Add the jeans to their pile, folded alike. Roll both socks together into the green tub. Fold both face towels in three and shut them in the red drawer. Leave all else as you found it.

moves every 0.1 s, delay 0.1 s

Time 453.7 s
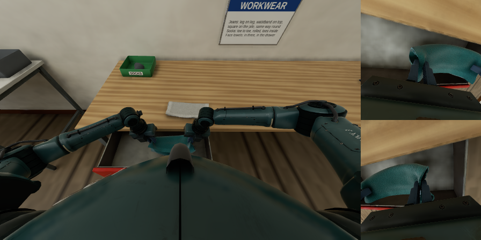C552 R513646328478597505597522501007e592567303 L465646328523597504597477499013e394584279 E500552

R500535500499500500500 L500536500499500500500
R500535500 L500535500
R501531500 L500531500
R501528500 L500528501
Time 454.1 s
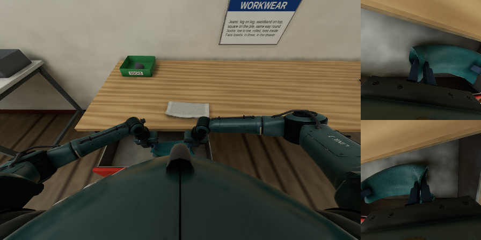C552 R513663328478597503597522500007e587576301 L465663328523597503597477499013e399590277 E500552

R500526500 L500526500
R500524500e490509498 L500524500
R500515500 L500515500
hold
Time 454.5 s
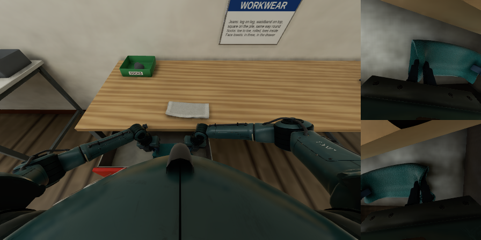C552 R513673328478597503597522500007e584580300 L464673328523597503597477499013e402593277 E500552

hold
hold
R501500500
hold
hold
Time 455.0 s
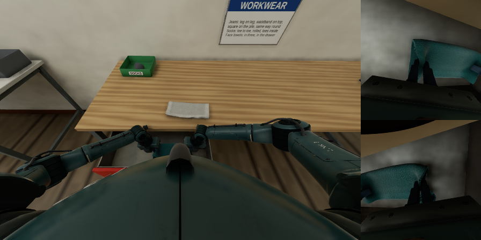C552 R513674328478597504597522500007e583580300 L464674328523597503597477499013e403593277 E500552

hold
R501504500500500499500 L500505500500500502500
R501509500500500497500 L500509500500500503500
R501511500500500496500 L500511500500500503500
R500510500500500497500 L500510500500499503500
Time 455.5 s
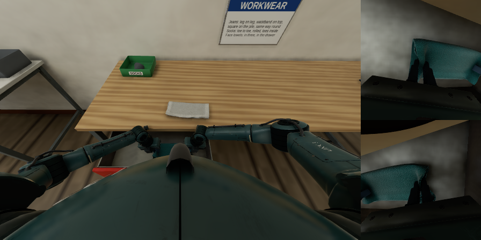C552 R513676328480598504598520500006e582581300 L464676328520598503598480499013e404594277 E500552

R500506500500500498500 L499507500
L500503500500500501500
R501503500
hold
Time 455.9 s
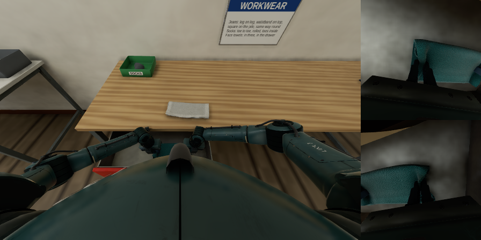C552 R513678328482598504598518500006e580582300 L464679328518598504598482499013e406595278 E500552

hold
R501501500 L500499500
R501499500500500499506 L499497500
R503499500500500498500 L497497500500500502500
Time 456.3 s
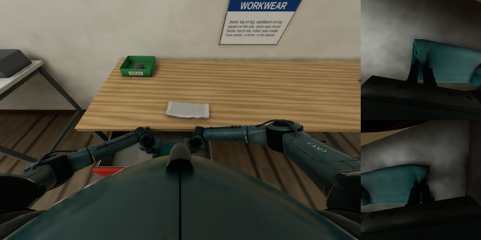C552 R513678328482598504598518500006e580582300 L464678328517598503598483499013e406595278 E500552

R505499500500500496519 L495498501500500504512
R506498500500500495500 L495498500500500505500
R505498500500500495517 L495499500500500505525
R505498500500500495500 L495499500500500505500e499496505
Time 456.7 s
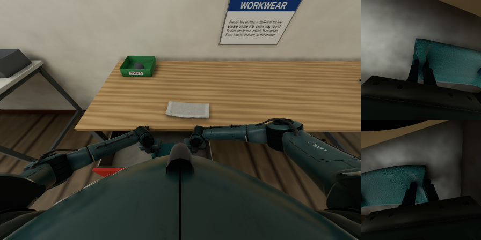C552 R515677328488599504599512500030e580581300 L462677328512599503599488499013e406594278 E500552

R506498500500500495500 L494498500500500505526
R507498500500501493500 L492497501500500507500
R508497500500501490500 L492498500500499510521
R508497500500501488500 L493497500500499512500
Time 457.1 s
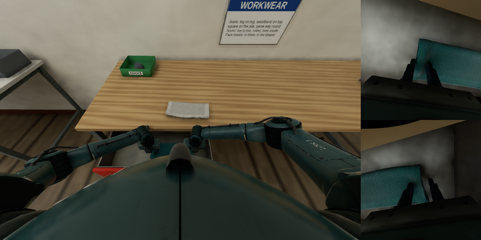C552 R518676328500600504600500499038e577580302 L459676328500600504600500500037e407593281 E500552

R508497501500500488500 L492497500500500512500
R510498500500500490500 L490498500500500510500
R511499500500500492500e494496504 L489500500500500508500
R512500500500501493500e495496504 L488500500500499507500
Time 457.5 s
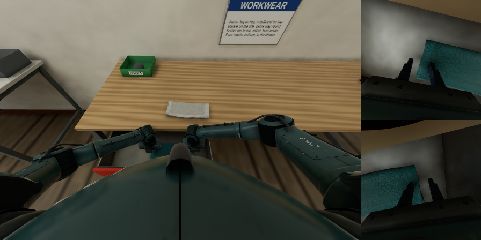C552 R522675328513599504599487499038e574579303 L456675328487599504599513500040e409593283 E500552

R510497501500501494507 L489497500500500506505
R505483500499500500500 L495483500500500500500
R498467499500499506507 L501468500500500494504
R495460500500500509500 L505461500500500491500
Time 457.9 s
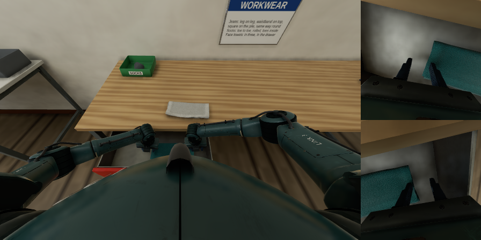C552 R525670328517599503599483499047e575577305 L453670328483599504599517500048e407592283 E500552

R493462499500500509500 L506461500500501491500
R493463500500500509500e522480501 L507462500500501491500
R493465500500500509500 L507465500499500491500
R495478500499500506500 L504478500499500494500
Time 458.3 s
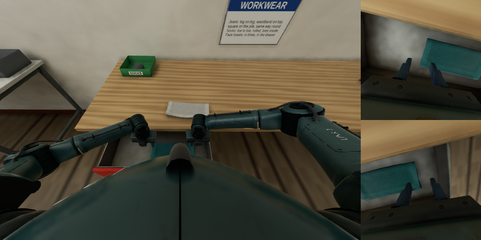C552 R522652328502600504600498499048e587567305 L456652328498600504600502500048e398585282 E500552

R498492500499499502503 L501492500500500498503
hold
R500501500500500500500
hold
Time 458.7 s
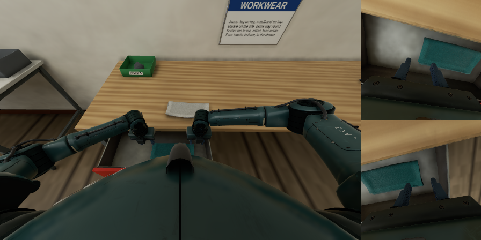C552 R521650328500600503600500500051e588566305 L456650328500600504600500500051e397584281 E500552

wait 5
R499500500
hold
hold
hold
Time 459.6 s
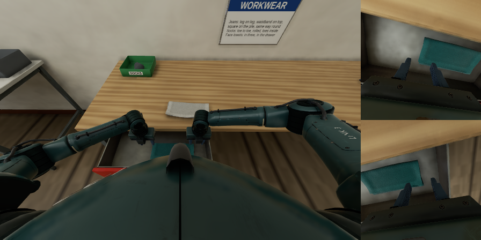C552 R521650328500600503600500500051e588566305 L456650328500600504600500500051e397584281 E500552

R503482503 L503482503
R505464506 L505464506e498487512
R506455507 L505455508
R506459508 L506459509
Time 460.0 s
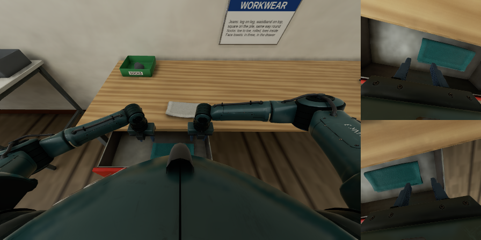C552 R523640330500600504600500500051e590562306 L457640330500600504600500500051e396582284 E500552

R509472519502501501500e508482501 L511473521501501499500
R513488531504502501500 L517488534503502498500
R515496537505502502500 L520496541505502497500
R515497538505501502500 L520497542505502497500
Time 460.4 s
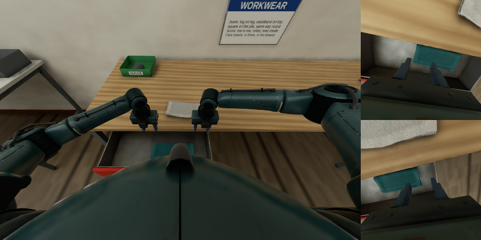C552 R527630339499600507600501498051e594555306 L463630341502600507600498498051e401578291 E500552

R515496536505501502500 L519496541505503498500
R515496536505502502500 L519496541505503498500
R515496537505502502500 L519496541505502497500
R515496537505501502500e498496502 L520496541505502497500
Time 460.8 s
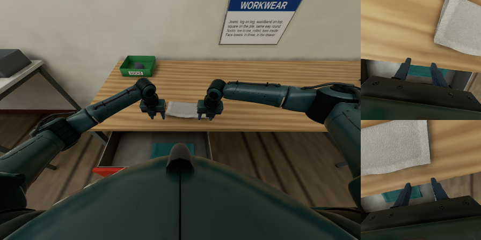C552 R533629355496599514600505496051e596555305 L471629358506599513600495494051e412577299 E500552

R514496537505501502500 L520496541505502498500
R515496537505502502500 L519496541505502498500
R515497536505502502500 L519496542505502497500
R514496534505502502500 L518496539505502497500
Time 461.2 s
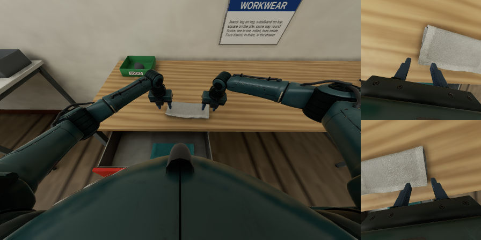C552 R540627371493597521599508494051e594554306 L479627376510598519599491491051e425574306 E500552

R508497521 L512498524
R503499507 L504499509502501500500
R500500500 L500500501
hold
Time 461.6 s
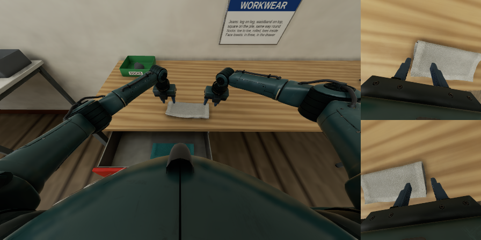C552 R543627378492597525599510493051e592555307 L483626384512597522599490488051e435571310 E500552

R500500500
hold
R499505500 L499505500500500499500
R498514501500499501500 L499514501500500498500
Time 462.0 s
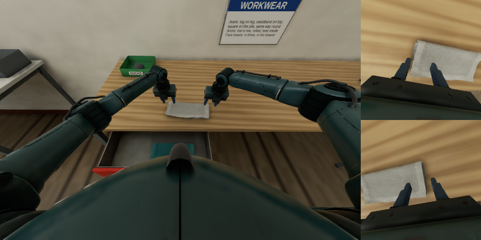C552 R543627378492597525599510493051e592555307 L484627384512597523599490488051e435571310 E500552

R497522501500499502503 L498522501500500498503
R496524501501499503500 L499523501500500498500
R497521501e494508501 L499521501500500498500
R499516501500500501500 L500516500
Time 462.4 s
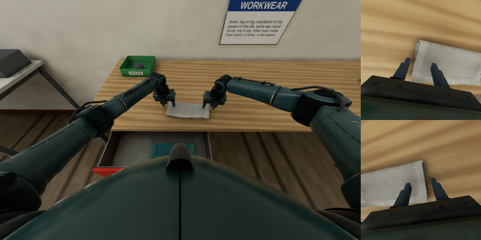C552 R541637379489596525599513495051e589560307 L483636385516596523598487488054e437575308 E500552

R500513501 L500513500
R500513500 L500512500
R500510499 L500510500
L500505500
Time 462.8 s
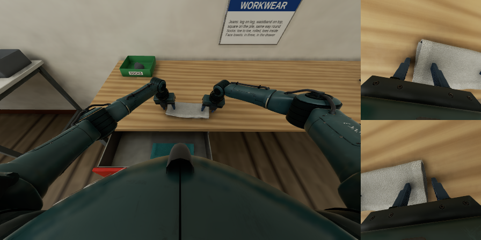C552 R541641379488596525599514494053e588562307 L483641385516596523598486488054e438576307 E500552

R499502500500500501487 L501502500500501499487
R496502500500499503500 L504502500499501497500
R493502500500499504475 L506502500499501496478
R495502500500499504500 L505502500500501496500
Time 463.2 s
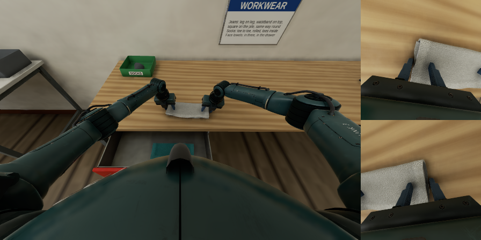C552 R539641379485595526598517495039e588562307 L484641385520596522598483487037e439576307 E500552

R495503501500499505490 L505502499500501495490
R495503501500499505490 L505502499499501495490
R494502500500498505490 L505503500499501495490
R494503500500498504491 L506503500499501496491
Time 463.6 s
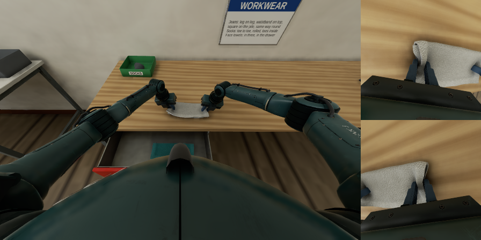C552 R537641380477594526597524497016e588564306 L487641385527594521596475485016e439577307 E500552

R494503500500499503492 L504503499499501497492
R496504500500500502494 L502503499500501498493
R499504500500500501495 L500504500500500500494
L500504500500500500495
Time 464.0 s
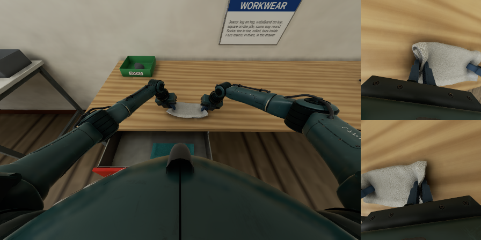C552 R535641380473593526596528498008e588565306 L489641384532592521594471484010e439578307 E500552

R500504499 L500504500499500500495
hold
L500503500500500501500
hold
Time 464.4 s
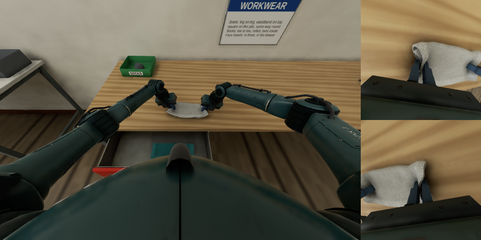C552 R535641380473592527596529498007e589565306 L489641385532593521594471485010e439577307 E500552

hold
hold
hold
R500497499499500498500 L500497499500500502500e496496503
R500490499499501496500 L500490499500499504500
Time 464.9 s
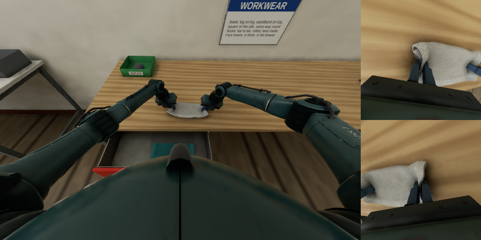C552 R535641380473593526596528498007e589565306 L489641384531593521595471484010e439577307 E500552

R500485499499501496500 L499485500500499504500
R500482500499501497500 L499483500500499503500
R500481500500501498500 L499482500500500503500
R501483500500500498500 L499483500500500503500
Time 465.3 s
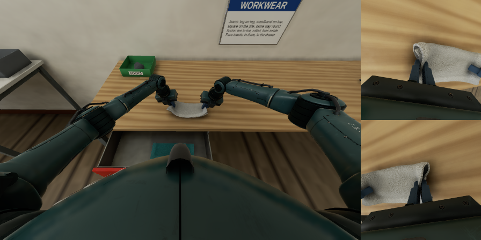C552 R535633379478594526597523497007e590560307 L489633384526594521596477485009e437574308 E500552

R501489500 L499489500
R501496500500500499500
hold
hold
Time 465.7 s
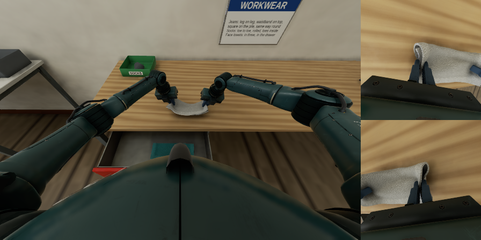C552 R535630379480594526598522497007e590559307 L489631384525595521596478486009e436573309 E500552

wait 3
R501492500499500500500 L499491500499500500500
R501483500498500500500e502488502 L498482500498500500500
R502477500497500500500 L497477501498500501500
R501480498497500500500 L496480498498500501500
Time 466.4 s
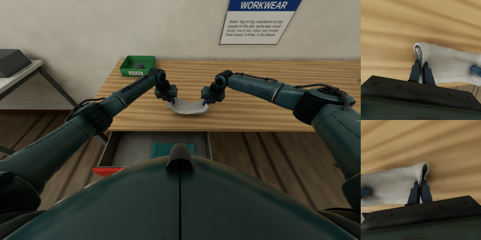C552 R536626379479595524597522496007e591555308 L488626384525595520596478486009e435571310 E500552

R496487488498500500500 L492487487497499501500
R490494477498499500500 L487494475
R487497472497498500500 L484498469498498500500
R486498471 L484499468497498500500
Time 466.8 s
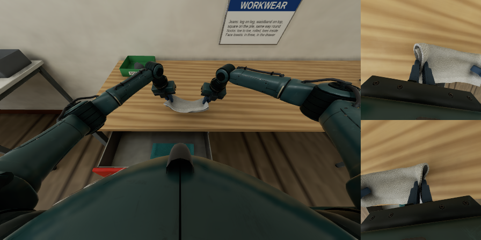C552 R533621374479595521597522496007e593554307 L486621379524596517597478487009e429572308 E500552

R487499471497499500500 L484499468
R487500471497498500500 L484499468497499501500
R486499471e504496499 L484499468497498501500e472503486
R486499471498498499500 L483499467497498501500
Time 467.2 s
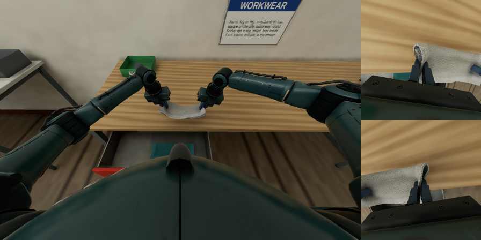C552 R527620361478596516597523498007e597553305 L479620364524596514597477491009e414576301 E500552

R487498471497498500500 L484499467497499500500
R487499470497498500500 L484499467497499500500
R487499471497499500500 L484499468497498501500
R487501471497499499500 L484500468497498501500
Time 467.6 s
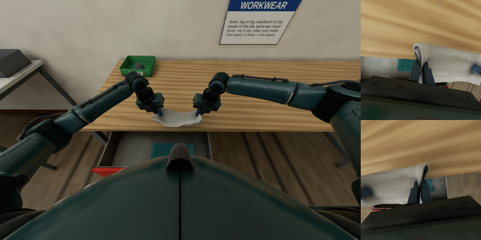C552 R521619349477597513597523500007e598553304 L472619350524596512597477494009e403577293 E500552

R489507473497498499500 L486507470496499501500
R491514474497498500500 L489515472497499501500
R492518475497499500500 L491518474497499501500
R492519476e497507500 L490518475497499500500
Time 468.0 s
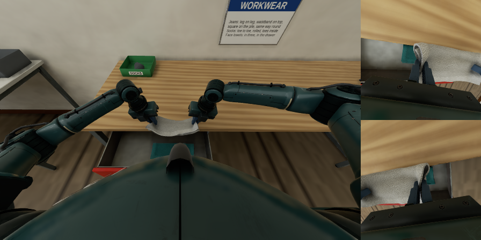C552 R516622337477597509597523500007e597556304 L468623338523597509597477497009e397579286 E500552

R492519475498499500500 L490519474497499500500
R493520477497499500500 L491520476
R496526485 L494526484498500501500
R499533494 L497532494
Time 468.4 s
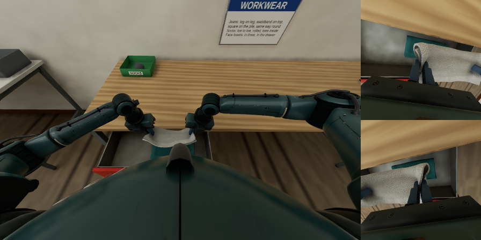C552 R513629329477597506597523500007e596559304 L465629329523597506597477498009e393580280 E500552

R501537499499499499500 L499536499
R501537500 L499537500499500501500
R501536500e492515498 L499536500
R501536500499500500500e491514498 L499536500
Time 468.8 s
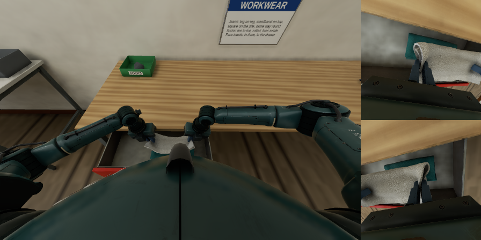C552 R513643327477597504597523501007e593566303 L464643328523597504597477498009e394585278 E500552

R501536500 L499537500499500500500
R502536499 L499535500
R502532499500500499500 L499532499
R501528500500500498500 L499528499500500502500
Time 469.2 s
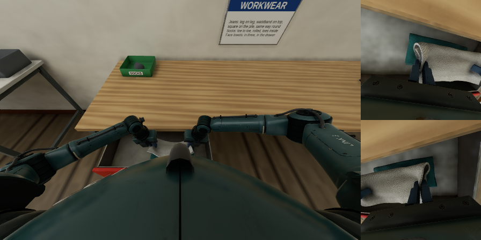C552 R513660327477597503597523500007e589575301 L464660328523597503597477499009e399591276 E500552

R501526500 L499526500e507506501
R501525500500499498500 L499525500e507505501
R501519500500499498500 L499519500501500502500
R501514500500500497500 L499514500501499503500
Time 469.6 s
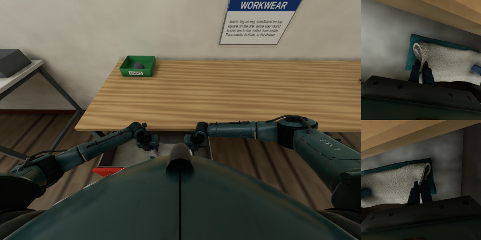C552 R512670327479598503598521500007e584579300 L464670327522598503598478499009e402593276 E500552

R501511500501500497500 L499511500500499503500
R501510500500500497500 L498510500500500503500
R502507500500500498500
L499503499
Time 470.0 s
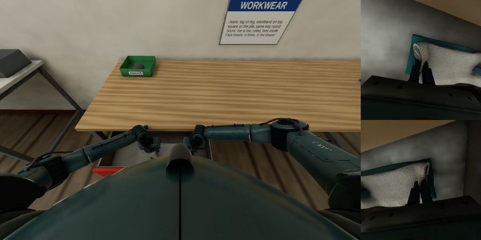C552 R512674327482598503598518500007e582581300 L464674328518598504598482499009e404594276 E500552

hold
hold
L499501500
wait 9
R501500500 L499499500
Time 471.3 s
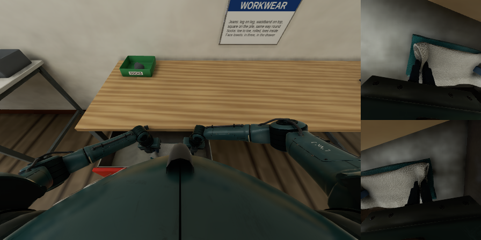C552 R513674327482598504598518500007e582581300 L464674328518598504598482499009e404594276 E500552

R502498500500500499506 L499498500500500501510
R504498500500500497500 L496497500500500503504
R505499499500500496516 L495498500500500504508
R505499499500500495500 L494498500500500505500
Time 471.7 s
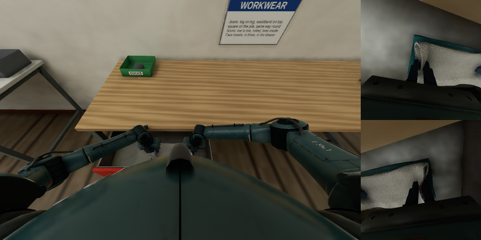C552 R514673327485599504599515500018e582580300 L463673327516599504599484499014e404594277 E500552

R505498500500500495516e496495505 L494499500500500505523
R505498500500500495500 L495498500500500505500
R506498501500500495505 L495498500500500505507
R507498500500500493500 L494498500500500507500
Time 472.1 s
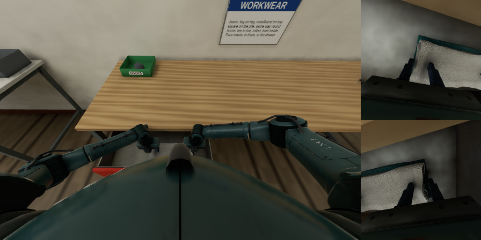C552 R516673327492600504600508500038e581579302 L461673328508600504600492499040e404593277 E500552

R508498500500501490500 L493498500500499510500
R508497500500501488500 L492497500500499511500
R508497501500500488500 L491497500500500512500
R510498500500500490500 L490499500500500510500
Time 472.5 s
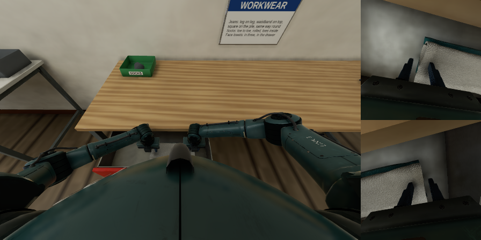C552 R519672327507600504600493499038e577578303 L457672328494600504600506500040e406593279 E500552

R512500499500500492500 L489500500500500508500
R512500500500501493500 L488500500500500507500
R510497500500501494506 L489497500500499506506
R505483500500500500500e509488504 L495483500500500500500
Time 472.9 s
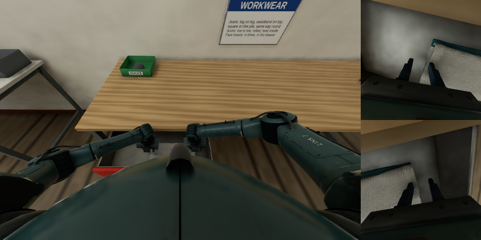C552 R525671327519598504598481498039e575577305 L452671328481598504598519501041e407593281 E500552

R499468500500499506500e521480505 L501468500500500494500
R495460500500500509500e525478503 L505460500500500491500
R493459499499500509500e524480501 L506459499499500491500
R492459500500500510500e522481500 L506459500499501491500
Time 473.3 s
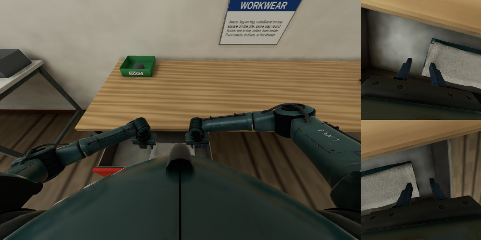C552 R524658327510599504599490499044e582571306 L453658327490599504600510500046e401589281 E500552

R493463500500500509500 L506463500500501491500
R496476500 L504476500
R499492500499499502500
hold
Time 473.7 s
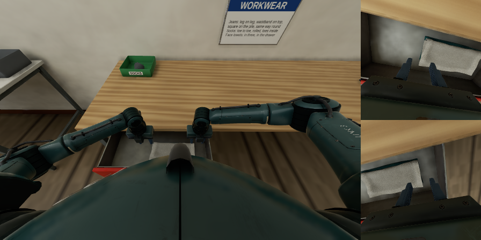C552 R521645327500600504600500499044e589564306 L455645328500600504600500499046e396585280 E500552

R500501500500500500500
hold
hold
R505495500500498500505 L497499494500506500496
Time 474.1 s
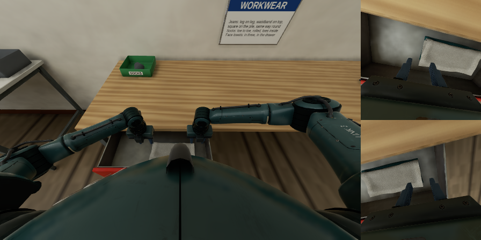C552 R521645327500600504600500500044e590564306 L455645328500600504600500500046e396585280 E500552

R509490500500495500509 L494497488500512500494
R511487499500494500500 L493497485501515501500
R511488499499494500504 L493497485501515501496
R512488500499494500500 L493497485500515501500e487490494
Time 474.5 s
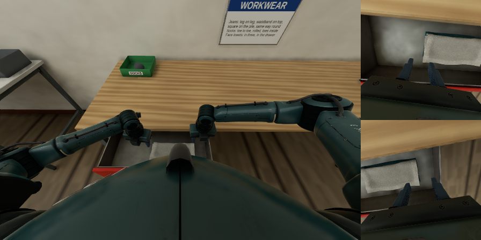C552 R526640327500600503600500508057e594560304 L453644322500600505598501480036e391582277 E500552

R512488499499494499504 L493497485500515501500
R511488499500495499500 L493497485501515501500
R511488499500495500505 L493497486501515500494
R511489499499494500500 L493497486500515501500
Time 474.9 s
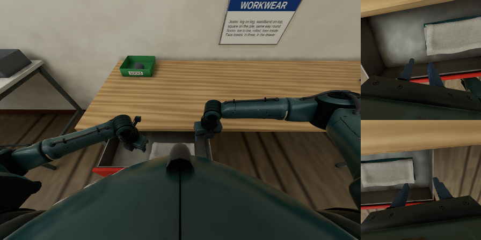C552 R530636327500600503599500515065e598558303 L450643316500600506592502461031e387579275 E500552

R512489499499494500504 L493497486500515501497
R511488500500494500500 L493496486501515501500
R511488499500494500504 L493497485501515501497
R511488499499494500500 L493497485500515501500
